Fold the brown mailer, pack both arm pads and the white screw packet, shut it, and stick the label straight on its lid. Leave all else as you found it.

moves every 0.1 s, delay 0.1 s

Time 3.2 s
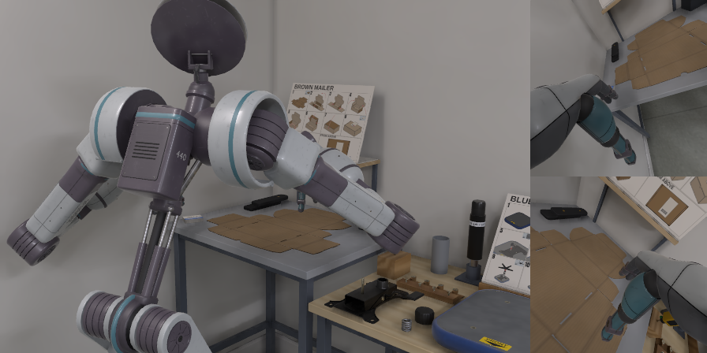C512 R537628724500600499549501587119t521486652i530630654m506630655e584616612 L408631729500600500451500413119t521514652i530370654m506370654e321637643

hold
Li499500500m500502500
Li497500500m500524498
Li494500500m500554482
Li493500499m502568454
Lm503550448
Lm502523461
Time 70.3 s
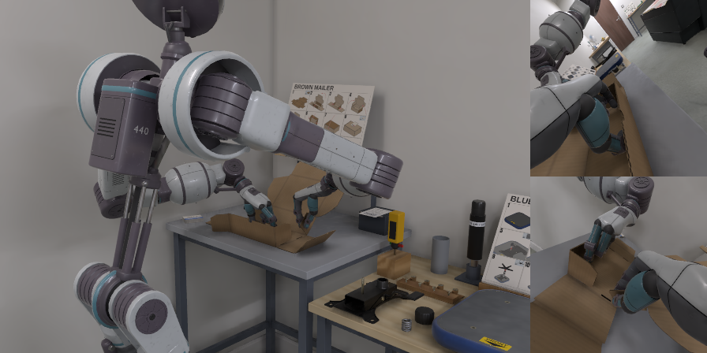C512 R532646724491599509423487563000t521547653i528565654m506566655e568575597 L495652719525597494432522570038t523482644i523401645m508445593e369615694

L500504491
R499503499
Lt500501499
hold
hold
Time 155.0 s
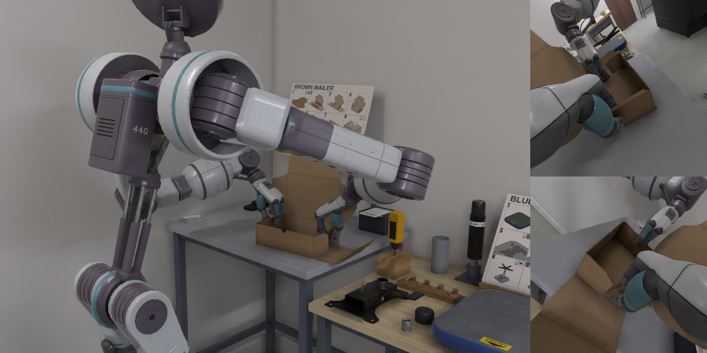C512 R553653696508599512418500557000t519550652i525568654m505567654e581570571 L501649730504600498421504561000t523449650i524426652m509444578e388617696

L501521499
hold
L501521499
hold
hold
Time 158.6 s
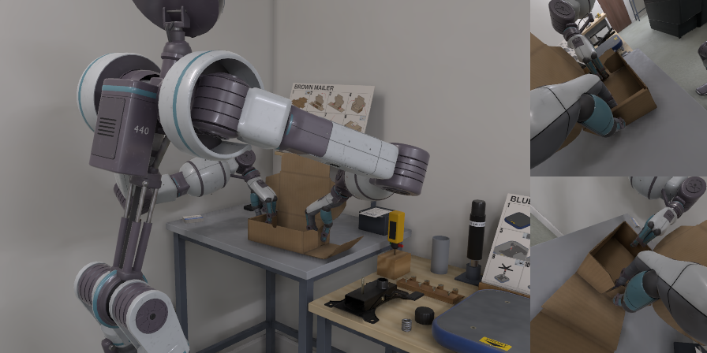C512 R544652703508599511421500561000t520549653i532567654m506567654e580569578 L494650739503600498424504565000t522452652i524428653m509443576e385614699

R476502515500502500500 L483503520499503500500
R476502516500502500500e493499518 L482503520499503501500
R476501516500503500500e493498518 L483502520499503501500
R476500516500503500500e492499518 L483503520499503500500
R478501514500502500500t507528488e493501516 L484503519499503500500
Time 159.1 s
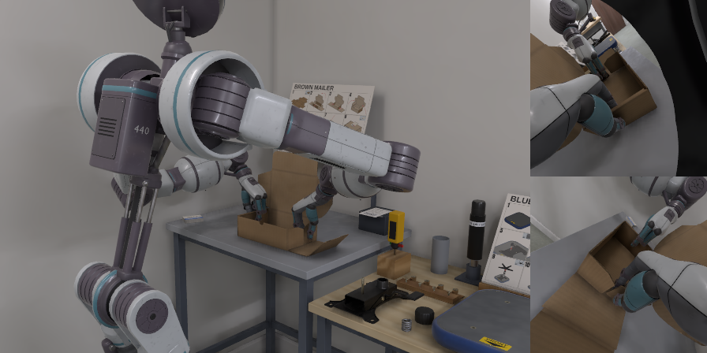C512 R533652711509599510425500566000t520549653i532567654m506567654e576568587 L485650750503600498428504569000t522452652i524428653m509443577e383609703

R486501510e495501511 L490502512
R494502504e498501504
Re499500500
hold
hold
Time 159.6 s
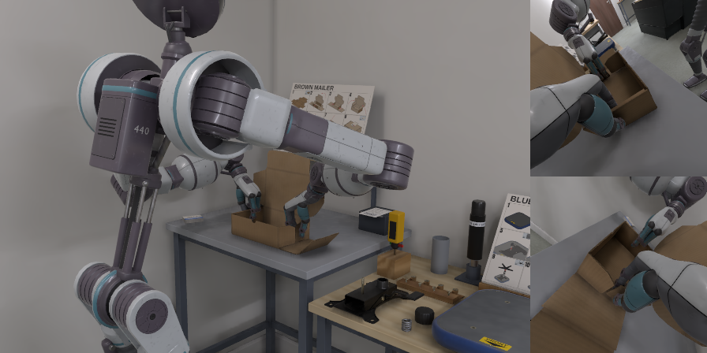C512 R527652715509599509426500567000t520549653i532567654m506567654e574568591 L480650755503600498430504571000t522452652i524428653m509443577e382607705

L499506499497500499500t502480493i503514495
R498501500500500500500 L499509498495499497500t501493498i501505498m500500501
Rt508528488i497481491 L498512498494499496500t501500500i500499500
R499501501 L498515499494499496500t500500499
L499515498495499497500i499498500m500501501
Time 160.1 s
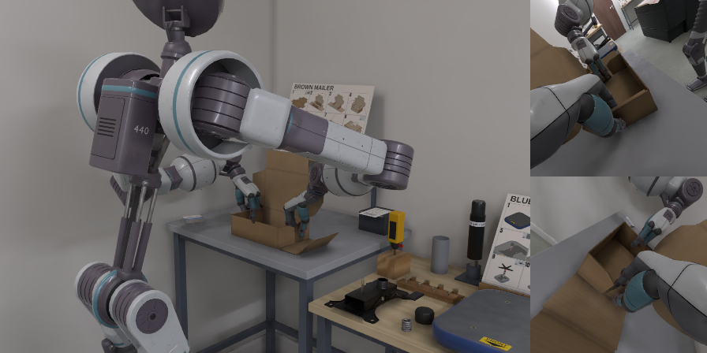C512 R527652714509599510426500568000t520550653i531567654m506567654e574568591 L480650755508600494430510571000t522455653i525429652m509442576e382608704

L499515498496499498500t500498499i499498500m500501501
L499515498496500499500t500500499i499496500m500501502
L499515497497500499500t501506499i499491501m500502506
Lt500512500i498487502m499503512
L499515498498500500500t500513500m499503516
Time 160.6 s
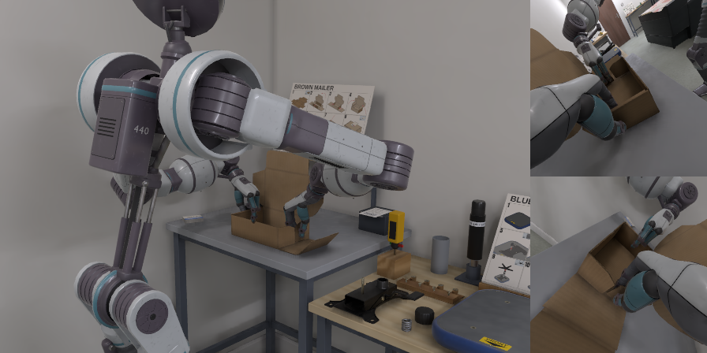C512 R527652714509599510426500567000t519550653i529567654m506567654e574569591 L481650754513599490430516570006t521460653i524424653m509443576e383609703

Rt510529488 Lt500508500m499501520
Lt500502500m499499520
Lt500498500i500501500m499497519
Lm499497518
L502518495m500495519
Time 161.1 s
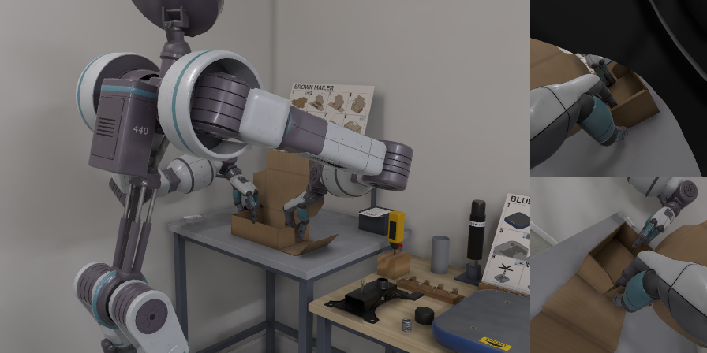C512 R527653714509599510426500567000t520549653i529568654m506567654e574569591 L480649755515598489430519569019t522471653i522413655m508448585e382609703

L501511496499501504500m500494519
L500503498500501505500m499493519
Rm500497499 L500496500501501505500m499493516
L500490501t500503500i500497500m499494513
Ri500479491m500499500 L500488500t500507500i499493500m499494510
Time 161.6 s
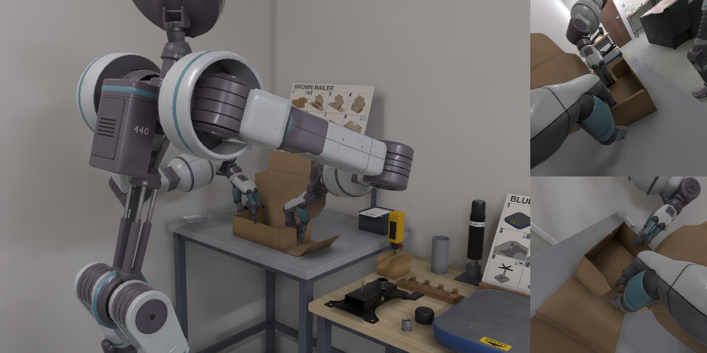C512 R527653714509599509426500568000t521549653i529569654m506565653e575569591 L479647755512599489430516569019t522469653i522414655m508446600e381608704

L500486499502500502500t500510500i499490500m499498505
Rt508528488m500495498 L503477497505500505500t500511500i499490500m500503489
L508468492507500508500m501505485
Ri495481491m500492497 L520477482506496507500m501504486
L530496472503492504500
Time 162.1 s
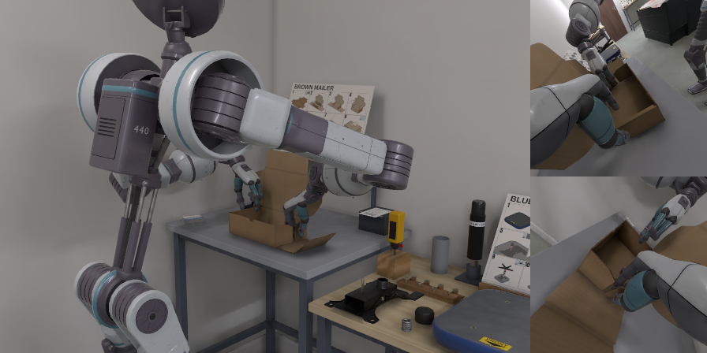C512 R527652715509599510426500567000t522550653i534566654m506569655e575568591 L481636754505600496429506570037t521481653i522403655m508444600e381605707

L535507466501490502500m500501497
R500501500 L533505469501491501500
L521503480500494501500
hold
hold
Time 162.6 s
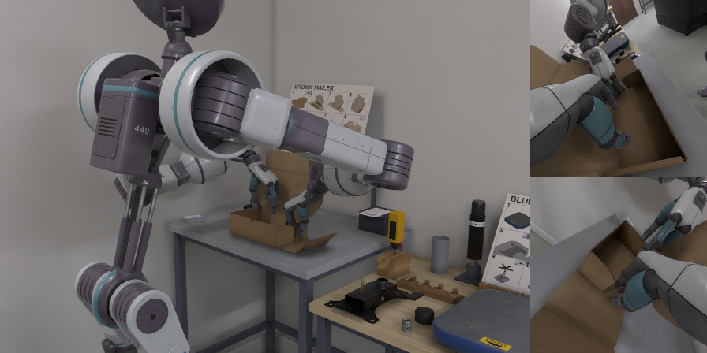C512 R527652715509599510426500567000t521550653i531567654m505569655e574568591 L496635740500600500419500559038t522483653i521402655m508446593e386609704

hold
hold
hold
L499501499
hold
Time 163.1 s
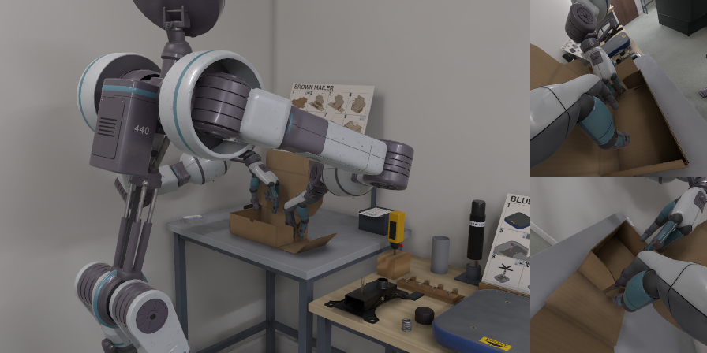C512 R527652715509599510426500567000t521550653i531567654m505569655e574568591 L496635740500600500419500559038t522483653i521402655m508446593e386610703

Ri498481492m501492496
hold
hold
Ri501482492 L498518500
L496536501
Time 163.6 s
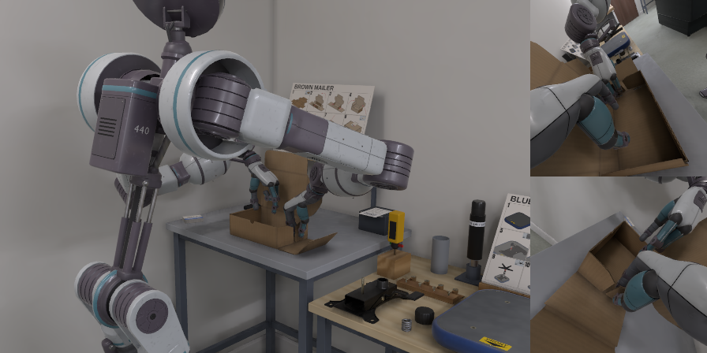C512 R527652715509599510426500567000t521550653i528567654m506568655e574568591 L495635740500600500419500559038t522483653i521402655m508446593e385610703

L494546501500499500500
L495541501
Ri497481491 L497531500
L499520500
L500514500
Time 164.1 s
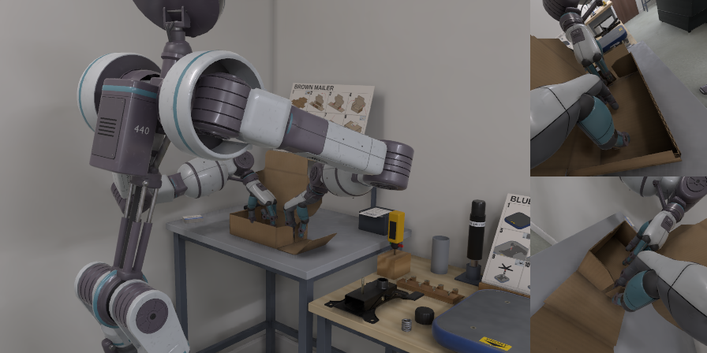C512 R527652715509599510426500567000t522550653i530567654m506568655e574569591 L493654741500600499419500558038t522483653i521402655m508446593e383614698

R501501501i503484493 L500513499
R501500502 L499512499
R502500502t506522492i503487495m501495498
Rt501507498i499495498m500498499 Lt500499501
Rt499500500i496500500m499500500
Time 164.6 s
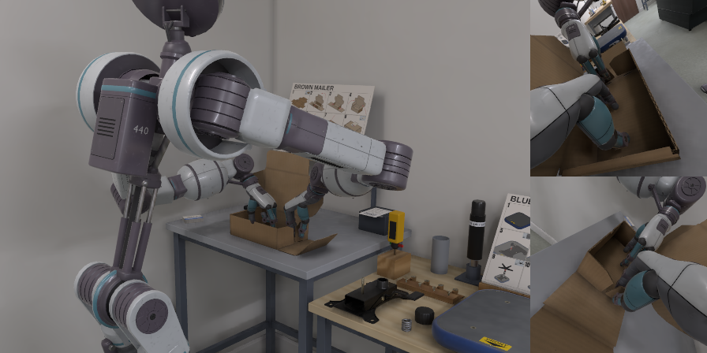C512 R527652715509599510426500567000t522550653i528567654m506568655e574569591 L493656740500600500419500558039t521483653i521402654m508446593e383614698

Rt499499500m499501500 Lt500498501
Ri498501500
Rt500500499m501501499
Rt500498499i499503499m501503499 Li501500501
Rt500493499i500508499m501508499
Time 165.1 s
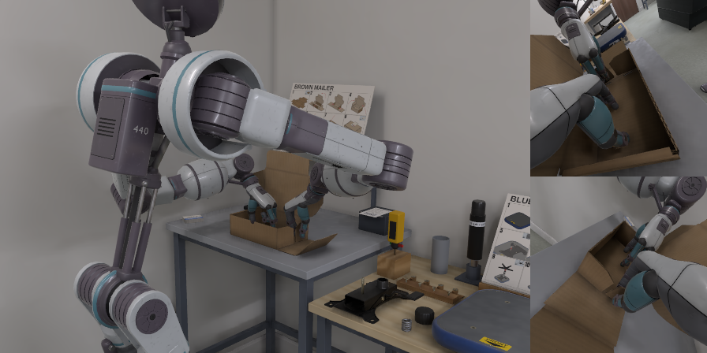C512 R527653715509599510426500567002t521547653i525569654m506570655e574569591 L493656740500600500418500558038t521482653i521402654m508446593e383614698

Rt501488500i502513500m500510500
Rt501489501m500509501
Ri504506501
Ri503501501m500502500
Ri503500501 Lt501499500
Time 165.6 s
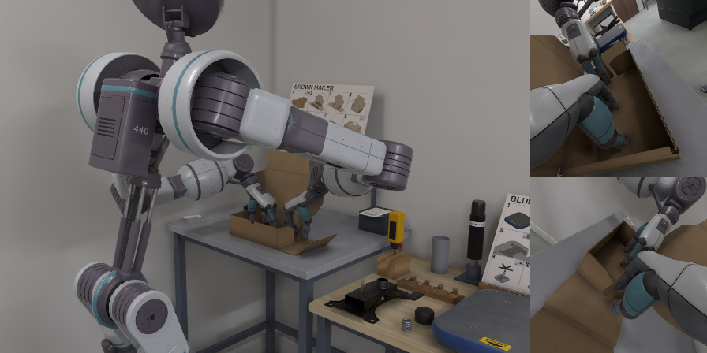C512 R527652715509599510426500567026t521535653i528581654m506581655e574569591 L493656741500600500418500558038t521482653i521402655m508446593e383614698

hold
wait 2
R500497502
R499480500
R498461499e511478496
R498451498e512472495
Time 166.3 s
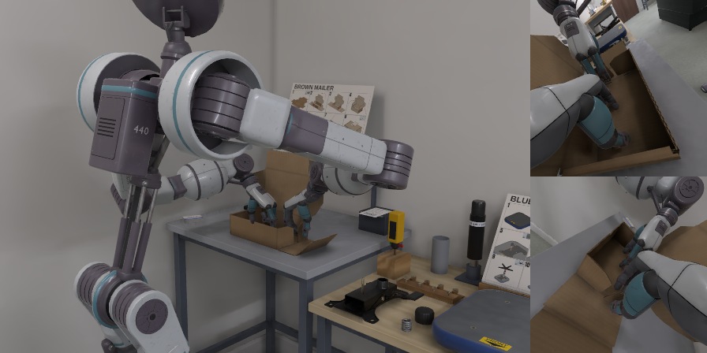C512 R527649715509599510426500567027t521534654i530582655m506581654e575567591 L493656741500600500419500558038t522483653i522402655m508446593e383615698

R500455494501500502500e512477489 Lt500498500
R514474478505501510500e516501460
R530497460509502518500e516529429
R541511450512502522500e509546414 Lt500499500
R542510451513502523500e498548417 Li500501500
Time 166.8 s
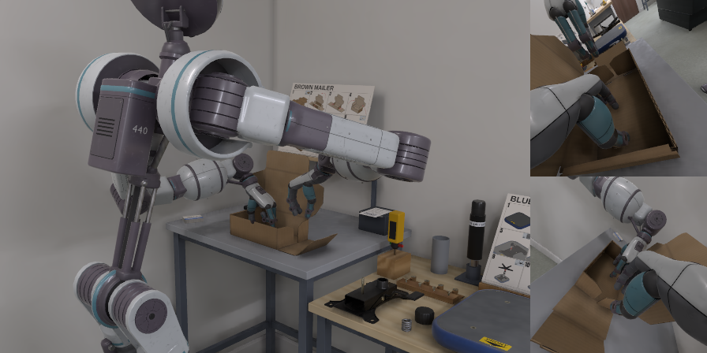C512 R531632706498599517428487568027t521534654i530582655m506581654e583564575 L493656741501600500419501558037t521481653i521401655m508446593e383615698

R540511453513502523500e489548424 Lt500499500
R537512455512502522500e482546433 Li500499500
R526510469508502515500e485531457
R512506487504501507500e492513482
R502503500 L500512500t501498500
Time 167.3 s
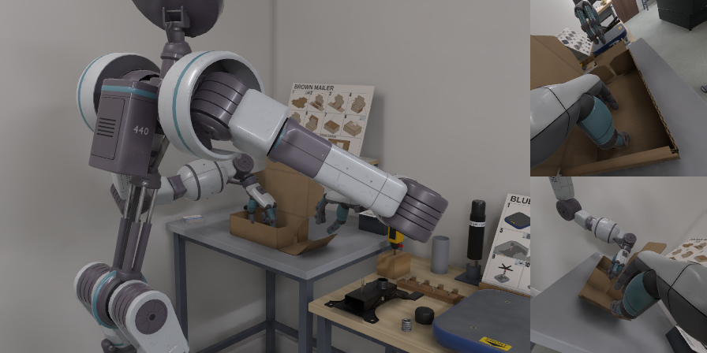C512 R548635683465586538442449563027t521534654i530581655m506581654e578585539 L493656740500600500419500558038t521483653i521402655m508446593e383615698

hold
hold
Lt500498500
R502502501
R502503502
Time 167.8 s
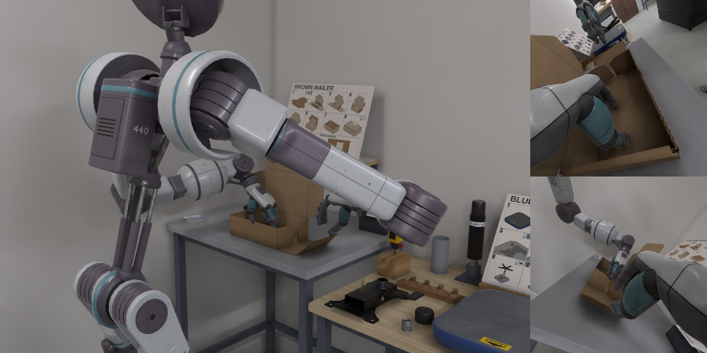C512 R548635682464585539443447562027t521534654i530581655m506581654e578586539 L493656741500600500419500558038t521483653i521402654m508446593e383614698

R501503502
hold
hold
R498511504 L500516499t500497501
R496521507 L500519499
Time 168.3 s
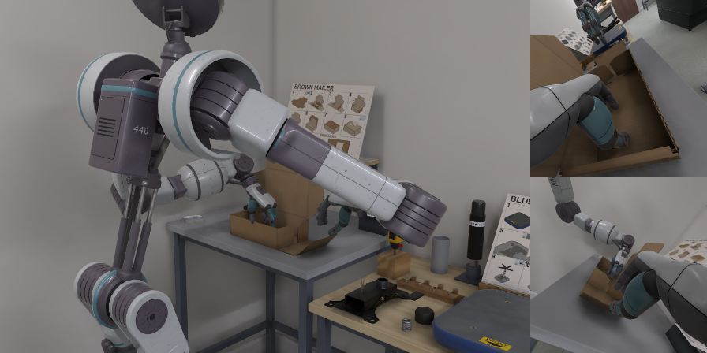C512 R549636682464585539443447562027t521534654i530581655m506581654e577586539 L493656741500600500419500558038t521483653i521402654m508446593e383614698

R492527511 L499520500
R492527513 L499520500
R490526514e493512514
R491525513e494510512
R494515510 Lt501497500
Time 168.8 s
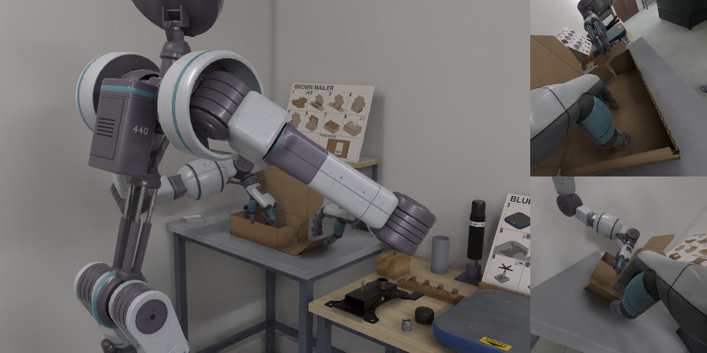C512 R544648686464585539443447562027t521534654i530581655m506581654e573593544 L493656741500600500419500558038t521483654i521402654m508446593e384614698

hold
hold
Rt500503500i500497500m500498500 Lt502497500
Rt500506500i500494500m500495500
Rt500506500i500494500
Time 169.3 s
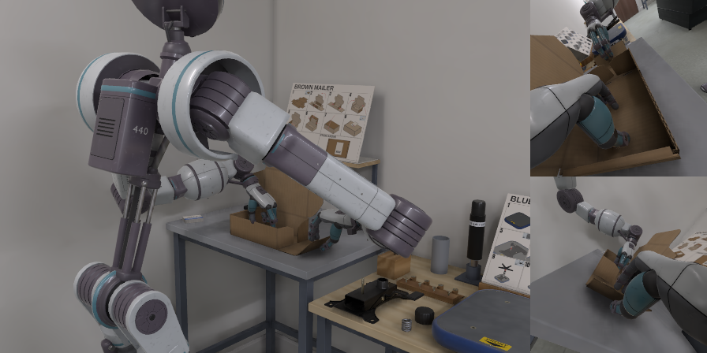C512 R543651688464585539443447562026t521535654i530581655m506581654e572595546 L493656741500600500419500558038t522483653i521402654m508446593e384614698

Rt500506500i500494500m500495500
Rt500505500i500494500m500495500 Lt502497500
Rt500505500i500494500m500495500
Rt500505500i500493500m500495500 Lt503497500
Rt500506500i500493500m500495500
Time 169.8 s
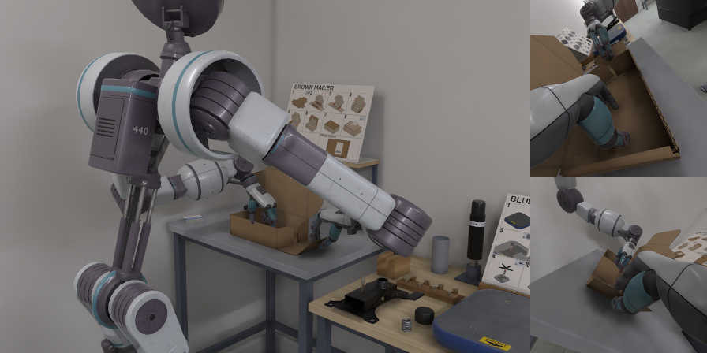C512 R543651688464585539443447562009t522543654i530572655m506573655e572595546 L493656741500600500419500558038t522483653i521402654m508446593e384614698

Rt500506499i500494499m500495500
Rt500501499i500497499m500495500
Rt500505498i500495498m500499499
Rt501512496i499490497m500498498 Lt503496501
Rt502520493i499487495m500497497
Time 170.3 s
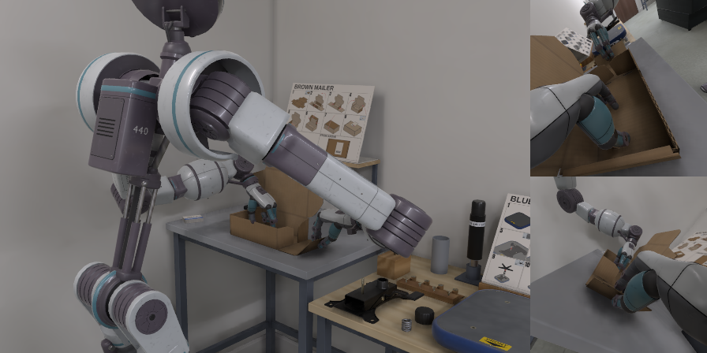C512 R543651688464585539443447562001t522545654i530566655m506567655e572595546 L493656741501600500419500558038t522483653i522402654m508446593e384614698

R501502502t502521493i499486495m500496498
Rm500496498
Ri500486494
Ri500485494 Li500500501
hold
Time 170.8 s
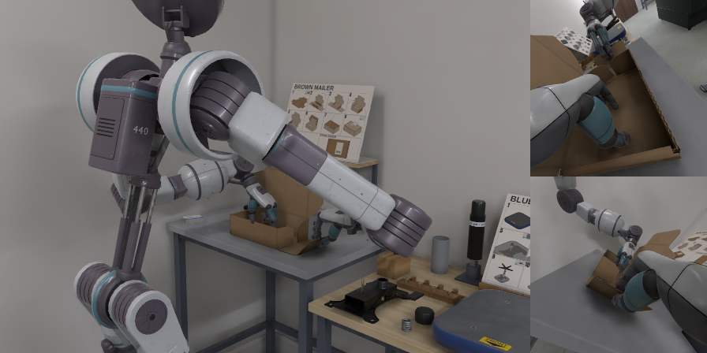C512 R543651688464585539443447562000t522548653i530566655m506567654e572595546 L493656741500600500419500558038t522482654i522402654m508446593e384614698

hold
R497489506498500499500
R493475511496500497500
R489469515496500496500
R487471517496500496500e515473516 Lt503496500
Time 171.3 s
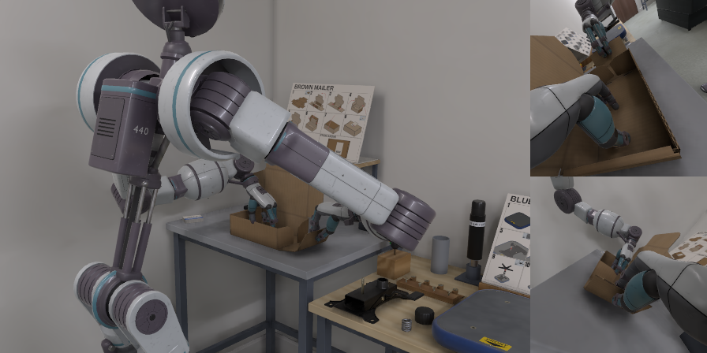C512 R541645691466587537442450564000t522549653i531566655m506568654e574591548 L494656741500600500419500558038t522483654i522402655m508446593e384614698

R484474520495499495500e515470523 Li499499500
R482475522493499494500e514466530
R479479525489500491500
R477483527487500489500
R475488529486500487500
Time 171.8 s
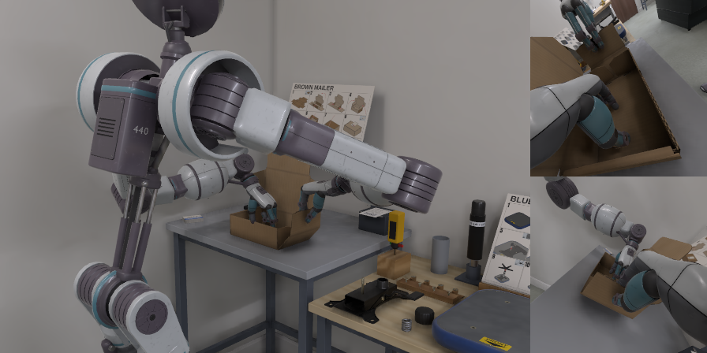C512 R531632700478594524436467570000t522549653i531566655m506568654e582574561 L494656741500600500419500559038t522483654i521402655m508446593e384614698

R474492530485500487500e498455561 Lt503496499i499498500
R474497531486500487500e490461563
R476503529488500489500t501514495i498488495e485471557
R485505519493500493500t500505499i499496499m500499500
R496505509t500499500i500501500m500501500 Li500499501
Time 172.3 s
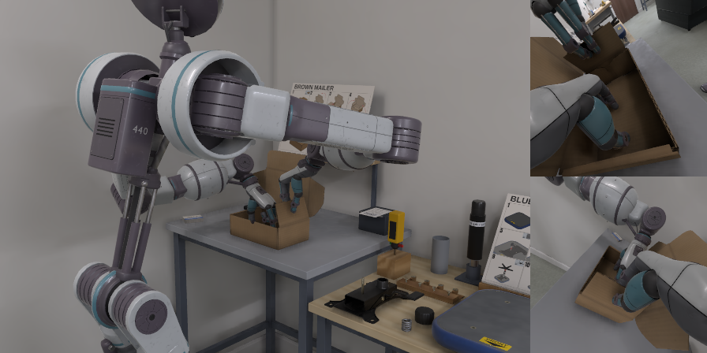C512 R519628713499600501433499574000t522549653i531566655m506568654e579553591 L493656741501600500419501559038t522482652i521401654m508446593e384614698

R502504503 Lt503497501i500500501
Rm500501500
Rt500500499i500500499m500501500
Rt500498500i500502500m500503500
Rt500494500i500510500m500507500 Lt503495501
